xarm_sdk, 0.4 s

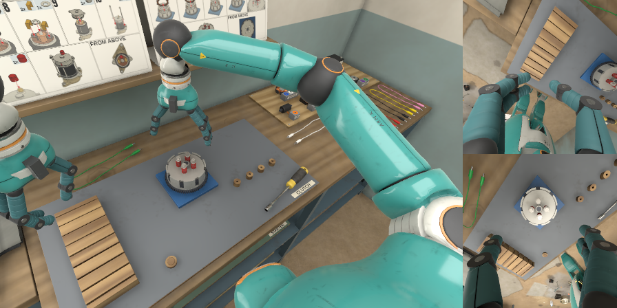R 559 -83 253, -1 -1 -100, -69 -73 1, 126, tips 0 -72 147, 12 71 148, -12 71 148. L 478 209 291, 0 0 -100, 50 -87 0, 30, tips 0 24 145, 12 -23 147, -12 -23 147. Base. Camera 130 133 692, 50 -47 -73, -60 -79 9
right.set_servo_cartesian([558.6, -83.3, 253.4, 179.4, 0.1, -43.4])
right.set_gripper_position(846)
right.move_thumb(0.0, -71.6, 146.8)
right.move_index(11.5, 70.9, 147.6)
right.move_middle(-11.5, 71.2, 147.5)
left.set_servo_cartesian([478.5, 209.1, 291.5, -179.9, 0.2, 29.7])
left.set_gripper_position(199)
left.move_thumb(0.0, 23.8, 145.2)
left.move_index(11.5, -22.8, 146.6)
left.move_middle(-11.5, -23.0, 146.8)
base.move(0.0, 0.0, 0.0)

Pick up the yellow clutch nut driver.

right.set_servo_cartesian([549.1, -100.6, 246.5, 179.4, 0.1, -45.4])
right.set_gripper_position(768)
right.move_thumb(0.0, -64.6, 145.8)
right.move_index(11.5, 63.5, 146.7)
right.move_middle(-11.5, 63.1, 146.5)
left.set_servo_cartesian([478.4, 209.1, 292.1, -179.9, 0.2, 29.7])
left.move_thumb(0.0, 23.9, 145.2)
left.move_index(11.5, -22.2, 146.5)
